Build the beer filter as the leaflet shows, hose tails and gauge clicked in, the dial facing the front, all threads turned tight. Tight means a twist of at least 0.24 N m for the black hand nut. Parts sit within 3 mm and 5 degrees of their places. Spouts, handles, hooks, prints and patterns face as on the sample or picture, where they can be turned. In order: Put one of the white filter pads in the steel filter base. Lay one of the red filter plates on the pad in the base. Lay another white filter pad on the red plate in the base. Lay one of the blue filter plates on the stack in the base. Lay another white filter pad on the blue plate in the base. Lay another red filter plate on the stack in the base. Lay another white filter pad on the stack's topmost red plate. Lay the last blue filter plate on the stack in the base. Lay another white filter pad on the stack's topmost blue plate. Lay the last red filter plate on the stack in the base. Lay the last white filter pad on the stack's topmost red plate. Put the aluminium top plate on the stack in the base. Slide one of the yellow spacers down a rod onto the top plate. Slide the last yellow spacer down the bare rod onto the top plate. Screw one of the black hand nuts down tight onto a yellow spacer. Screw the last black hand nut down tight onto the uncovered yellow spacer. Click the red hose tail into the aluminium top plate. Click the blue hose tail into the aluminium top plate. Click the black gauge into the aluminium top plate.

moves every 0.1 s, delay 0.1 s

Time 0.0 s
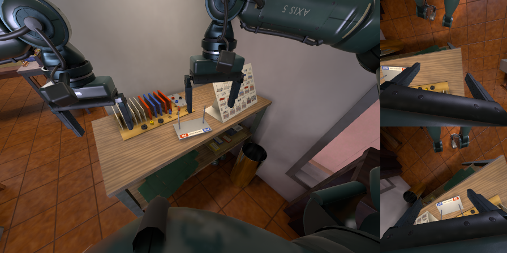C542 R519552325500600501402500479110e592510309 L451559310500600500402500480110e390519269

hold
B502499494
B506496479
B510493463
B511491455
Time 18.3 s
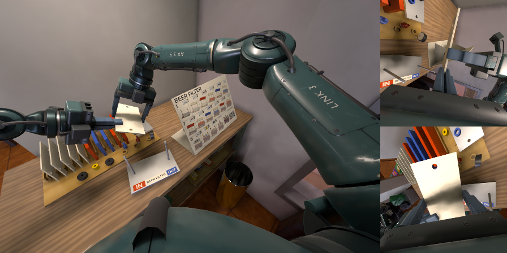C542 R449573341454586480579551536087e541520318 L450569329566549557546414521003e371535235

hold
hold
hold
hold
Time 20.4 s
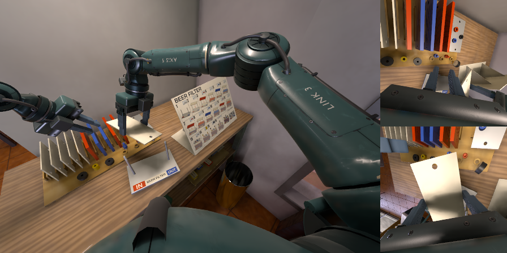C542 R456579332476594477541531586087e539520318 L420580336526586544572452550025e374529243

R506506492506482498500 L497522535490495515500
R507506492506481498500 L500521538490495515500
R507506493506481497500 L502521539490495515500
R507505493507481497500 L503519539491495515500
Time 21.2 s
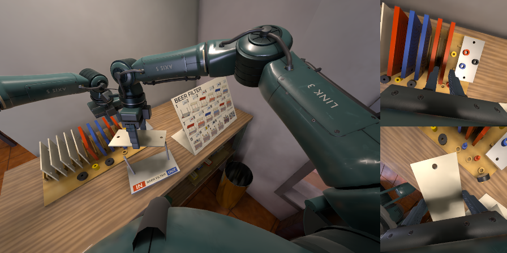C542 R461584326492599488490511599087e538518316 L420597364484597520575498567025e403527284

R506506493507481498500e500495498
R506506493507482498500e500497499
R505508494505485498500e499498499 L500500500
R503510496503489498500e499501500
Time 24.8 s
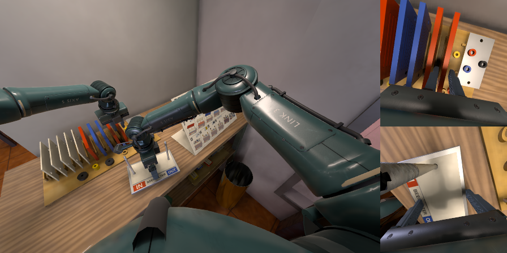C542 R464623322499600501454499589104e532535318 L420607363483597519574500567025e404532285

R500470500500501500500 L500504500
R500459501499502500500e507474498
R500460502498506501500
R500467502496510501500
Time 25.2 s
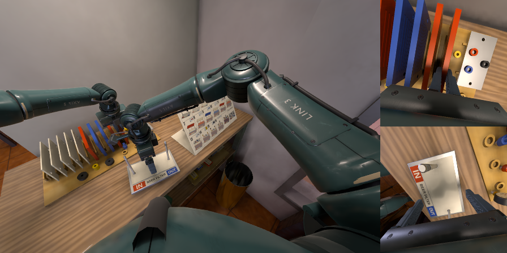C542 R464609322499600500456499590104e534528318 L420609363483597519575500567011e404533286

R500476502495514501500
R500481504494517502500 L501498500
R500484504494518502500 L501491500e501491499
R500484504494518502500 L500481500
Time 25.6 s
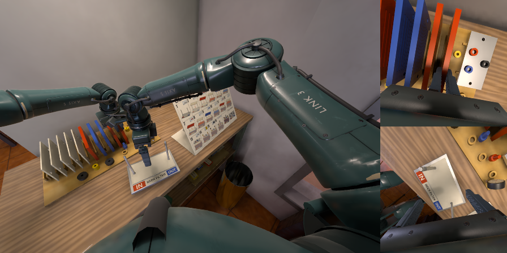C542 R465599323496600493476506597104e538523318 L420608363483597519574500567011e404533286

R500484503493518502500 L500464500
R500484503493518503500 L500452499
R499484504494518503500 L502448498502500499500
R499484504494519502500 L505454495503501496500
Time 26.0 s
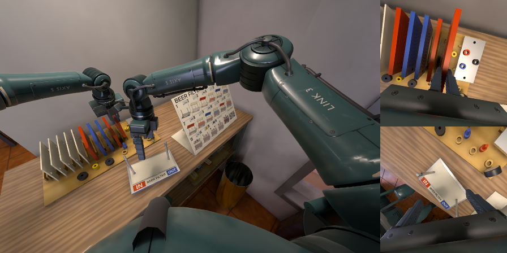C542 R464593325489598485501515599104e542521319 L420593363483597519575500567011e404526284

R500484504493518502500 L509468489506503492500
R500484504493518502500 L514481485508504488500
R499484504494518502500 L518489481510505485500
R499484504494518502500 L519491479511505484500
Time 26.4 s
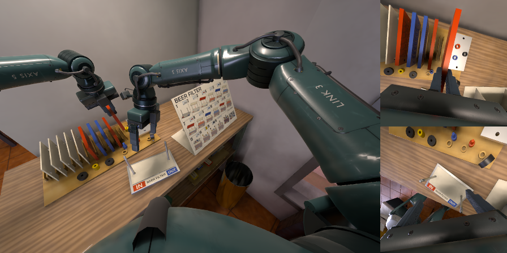C542 R464586326482596480527525593104e546520319 L425581358497596528576484563011e396520276

R499483505494518502500 L519492478511505484500
R499484505494518502500 L520492479510505484500
R500484505494518502500 L520492479510505484500
R500484504493518502500 L519491478511506484500
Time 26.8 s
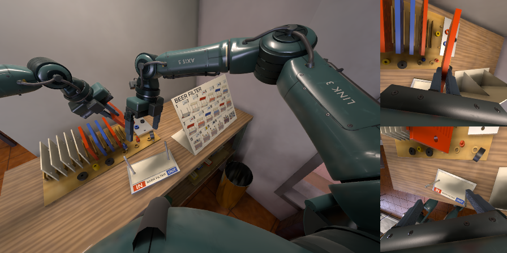C542 R464579328473594477549534580104e549518319 L433578349522588542573457553011e384523263

R499483505493518502500e509491498 L519491478511506484500
R499484505494518502500 L519490478511505484500
R499484505494518502500 L519491478511505484500
R500484505494518502500 L518490477511506484500
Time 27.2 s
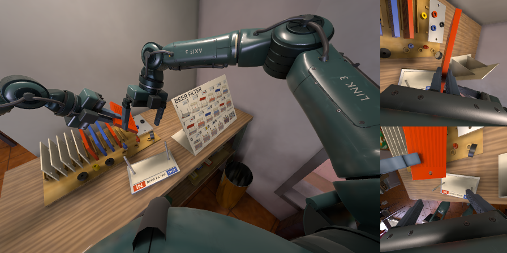C542 R464573331464591477567542561104e553514318 L441574340544573552564434539011e376530250

R499484505494517502500 L518491477510506484500
R500486505494516502500 L516491479509505485500
R500489504495512502500 L513493484507504488500
R499493503497508501500 L508495490505502493500
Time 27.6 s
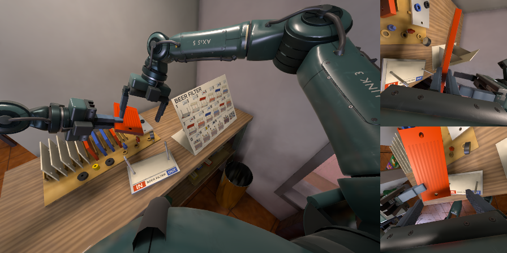C542 R463566333456587479578549539104e557512318 L448570331563553557549416524011e372537238

R496497505 L504497496503501497500
R492499509500501500500
R486500515
R481500520
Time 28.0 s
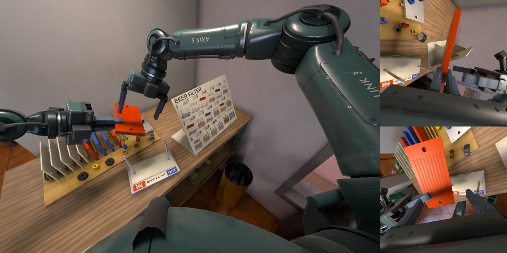C542 R461565335455587479579550535104e556512317 L450569329566549558546414520011e371538235

R484501518
R489500512 L500500500501500499500
R495500506 L500499499
R498500502
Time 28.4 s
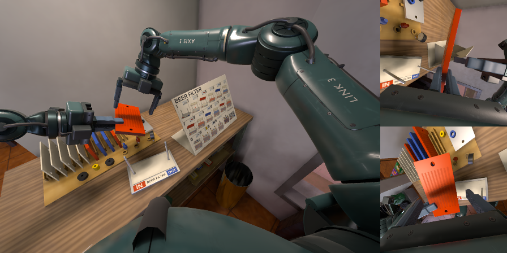C542 R455565342455587479579550535104e547515318 L450570329566548558546413520011e371538235

hold
hold
R500500500
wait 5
R497502499
R494505498
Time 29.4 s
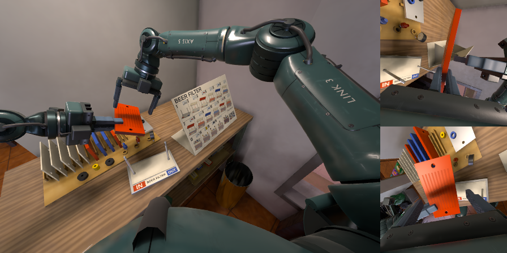C542 R455565342455587479579550535104e546516318 L449569329566548558545413520011e371539235

R490511496
R487515496501499500500
R488515496
R491512497
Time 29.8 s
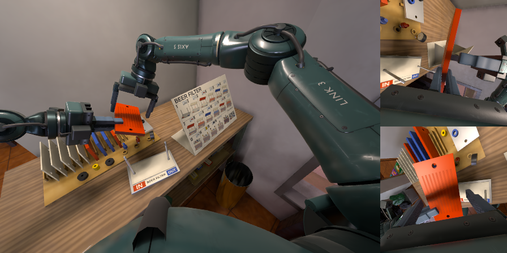C542 R451569341455587479579550536104e543518318 L449569329566548558546413520011e371539235

R495509497
R497505498
hold
hold
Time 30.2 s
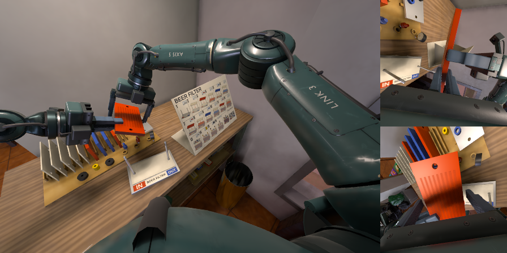C542 R448573340455587480579550536104e541520318 L449569329566548558546413520011e371539235

R500500500500500500477
hold
hold
hold
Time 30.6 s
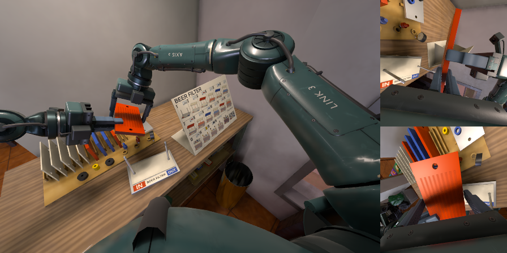C542 R448573340455587480579550536091e541520318 L449569329566548558545413520011e371539235

R500499500
hold
R500499500500500500492 L501500500500500500513
hold
hold
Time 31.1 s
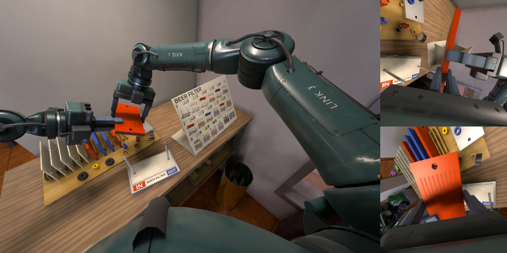C542 R448573340455587480579549536087e541520318 L450569329566548558545413520015e371539235

hold
L499500499
L495497496
L489494492499500501492
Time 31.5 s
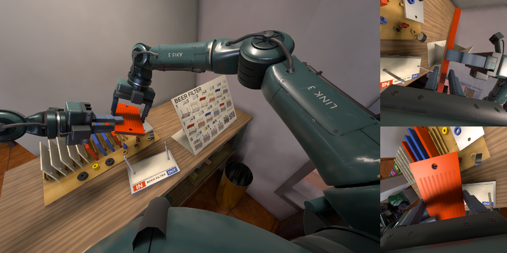C542 R448573340455587480579549536087e540520318 L449569329566548558546413520024e371539235

R501500499501498500500 L477495488498499504500
R502501497502494500500 L467499486496498507500
R506503496504489499500 L458509488493496510500
R507503494505485499500 L455516492491495513500
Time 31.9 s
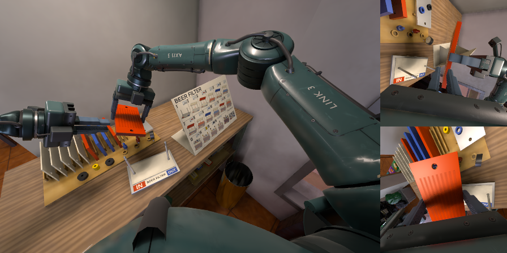C542 R449574339456587479577548542087e540520318 L439568324561555557551418525016e370539227

R507505492506483498500 L454520495489494515500
R506505491506482498500 L453521495489495516500
R506506491506481497500 L453521495489495516500
R507506491507481497500 L453521495489494516500
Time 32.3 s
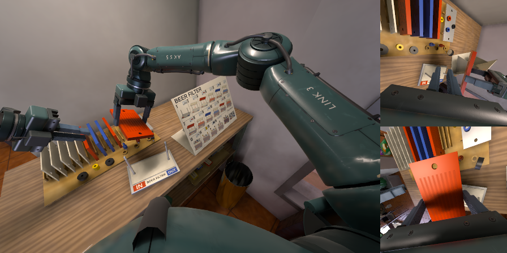C542 R452576336464591477565542563087e540520318 L419577322543574551565435540016e370539223

R507505492507481498500 L454520495490494516500e501496502
R508505492506481498500 L453520494490495516500e501495503
R507505492506481498500e496497498 L453519494489495516500
R507506492506481498500 L453520494489494516500
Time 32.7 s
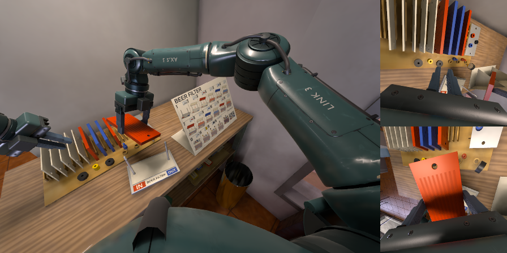C542 R455578333474594477546533582087e539520318 L400585319521588542573457553016e370538223

R507505492507481498500 L452519494489494516500
R507505493507482498500 L453519493490494516500
R507504493506482498500 L455517494490495515500
R507505493506482497500 L459516494491495514500
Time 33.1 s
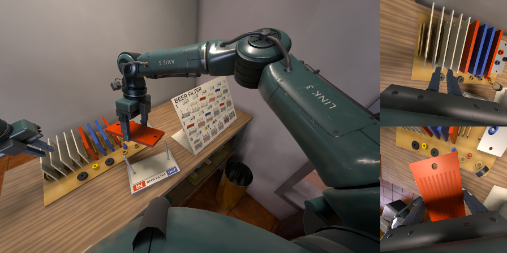C542 R457581329483597481523523595087e538519317 L380593317497596529575483564016e370537226

R507505492507481497500 L469512496493496511500
R506505493507481498500 L480507497495498507500
R506505493506481498500 L490503498498499504500
R507505494506482498500
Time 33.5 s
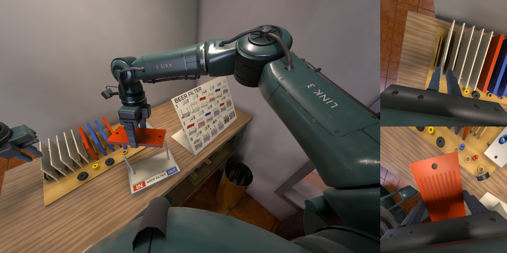C542 R460583326491599487496513599087e538518317 L368597316483597519573500568016e371537230

R507504493506482498500
R506504493506482498500
R506505494506482498500
R505506494506483498500e499493497
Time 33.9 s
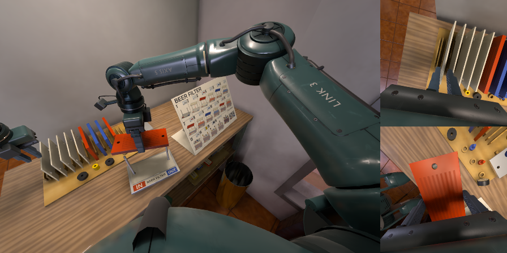C542 R463586324497600494470504595087e538517316 L368597315482597519573500568016e370537230

R505508495505487498500
R503510496503491498500
R501509498502495499500
R500507500
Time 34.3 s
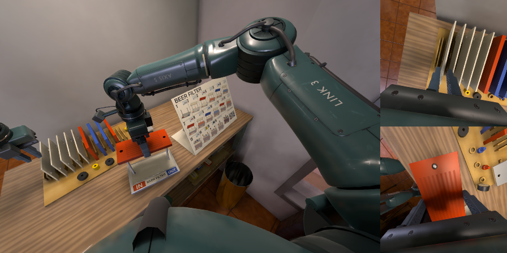C542 R464589322500600500454500589087e537515316 L368597315482597519573500568016e370537230

R500503500
R500501500
hold
hold
hold
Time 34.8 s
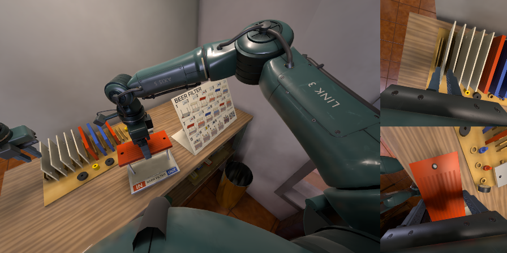C542 R464591322500600501454499589087e537516316 L368597315482597519573500568016e371537230

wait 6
R501499500 L501503500
R501500500 L501507500500501500500
R501502500 L502513500
R500505500 L502518500500501500500
R500509500 L501520500
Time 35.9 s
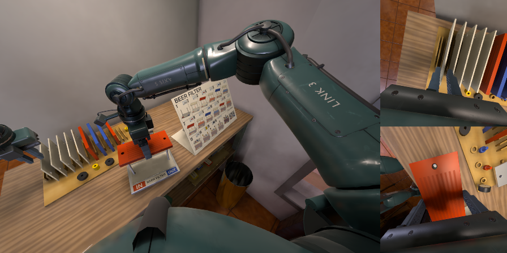C542 R465591322500600501454499589087e537516316 L369600315482597519574500568016e370538230

R500513499 L500518500500501500500
R500520499 L500513500
R500526500 L500507500500500500484
R500532500 L500503500
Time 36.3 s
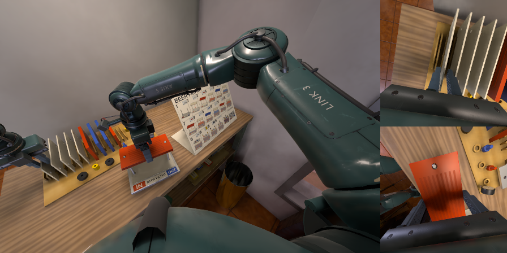C542 R465597322500600501453499589087e536519317 L369607316483597519575500567016e371539231

R500534500
R500534500
R500532500
R501528499
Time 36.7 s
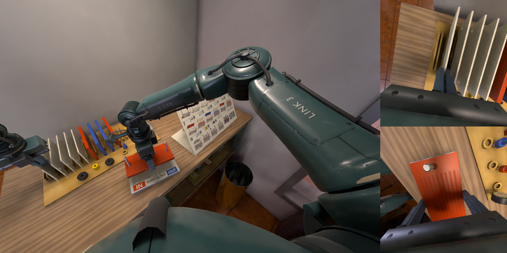C542 R464611322500600501454499589087e534527318 L369608316483597519574500567003e371540232

R500521500
R500513500 L500497500
R500507500500500500516 L500493500
L500486500
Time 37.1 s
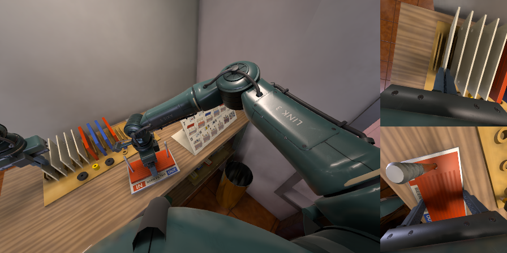C542 R464621322500600501454499589087e532533318 L369608316483597519574500567003e371540231

L500480499
L500473500e500493496
R500499500 L500468500e500491497
R500493500 L501466500e501490499
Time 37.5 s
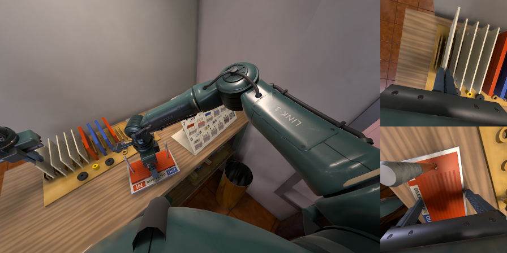C542 R465621322500600501454499589103e532533318 L369600315483597519574500567003e371538230

R500484500e501489499 L503467500500500499500
R500470500500501500500 L507470502501501498500
R499460501499502500500 L512476503502501496500
R499462502497506501500 L519484503504502494500
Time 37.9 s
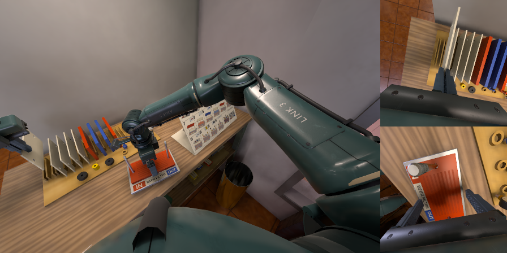C542 R464615322500600501454499589103e533529318 L370586316484597520575498567003e371534230

R498468505496511501500 L525488505505503492500
R498477506495515502500 L528493506506503491500
R497482507494517502500 L531495506506503490500
R497485508494518502500 L532496506507503490500
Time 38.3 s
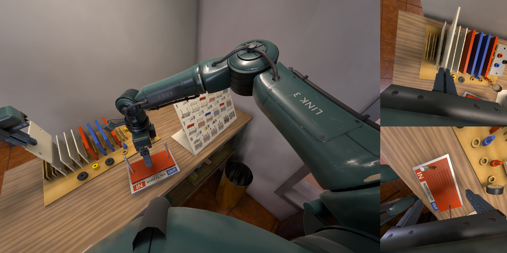C542 R464601323498600496467503594103e536523318 L380581318495596527576486563003e371534229

R496484508494518502500 L533495506507503490500
R496484507493518502500 L532496506507503490500
R496484507493518502500 L531496506506504490500
R496485508494518502500 L531496506506504490500
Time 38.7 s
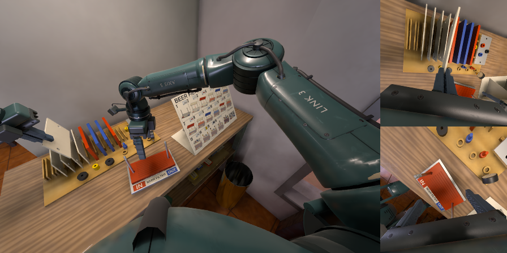C542 R462594326493599488492512599103e538523318 L393579320510593536576470558003e370535227

R496485508494518502500 L532495506507503490500
R496484508494518502500 L532495506507503490500
R496484508494518503500 L532495505507503490500
R496484508494519503500 L532495506507504489500
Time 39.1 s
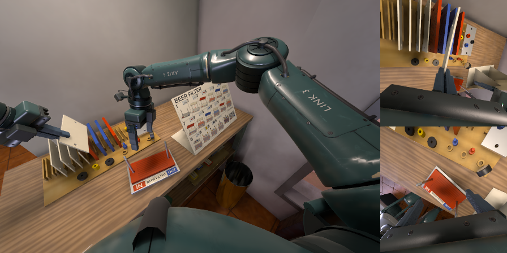C542 R461588330486597482517521596103e540522318 L406577322524587543573454551003e370536227

R497484508494518502500 L532495505506503490500
R496484508493518502500 L532494506506503490500
R496484508493518502500e503494499 L532494505507504490500
R496485508494518502500 L531494506507504490500
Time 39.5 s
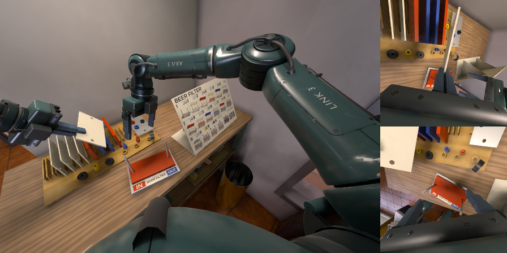C542 R459581333477595478541530586103e542521319 L420575324539578549567439543003e370537228

R496484509494518502500 L532494505507503490500
R495484509494519503500 L532494505507503490500
R496484510494518503500 L532494505507503490500
R496484509494518502500 L531494505506503490500e501498508
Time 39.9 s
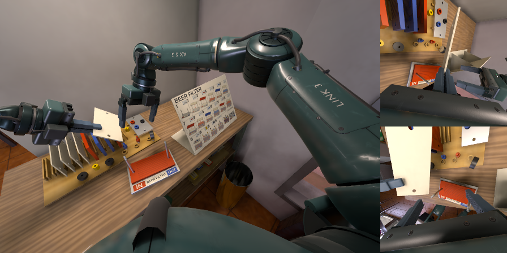C542 R458574337467592477561539569103e544518318 L433572327552566554559426533003e370538230

R496484509493518502500 L529494504506503490500
R496484509494517502500 L525495504506503491500
R496486508495516502500 L520497503505503493500
R497489506496512502500 L514497502503502496500
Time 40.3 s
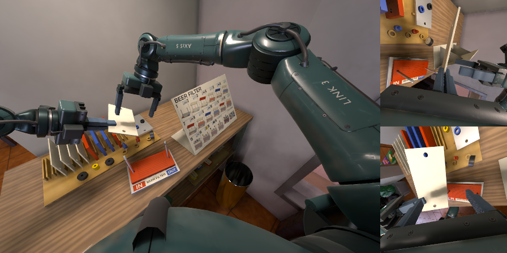C542 R456568340459588478574547547103e546517318 L445570328562553557549417524003e371538233

R499494503497507501500 L508498501502501498500
R499497502
R499499501500501500500 L501500500
hold
